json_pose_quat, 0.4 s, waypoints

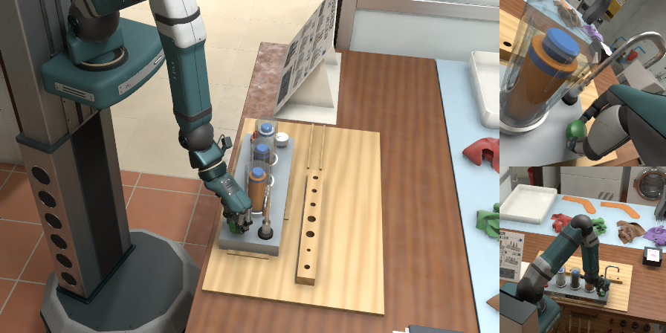R 506 -145 69, 0 0 -100, 94 -34 0, 14, tips 16 27 124, 15 67 125, 6 45 63. Base. Camera 923 -1009 1096, -31 68 -66, 90 43 3
{"arm": {"position": [0.506, -0.145, 0.069], "rotation": [0.001, -0.819, -0.573, 0.000], "gripper": 0.014, "thumb": [0.016, 0.027, 0.124], "index": [0.015, 0.067, 0.125], "middle": [0.006, 0.045, 0.063]}, "base": [0.000, 0.000, 0.000]}

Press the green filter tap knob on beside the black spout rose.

{"arm": {"position": [0.506, -0.145, 0.059], "rotation": [0.002, -0.819, -0.574, -0.001], "gripper": 0.000, "thumb": [0.019, 0.057, 0.113], "index": [0.020, 0.038, 0.113]}, "base": [0.000, 0.000, 0.001]}
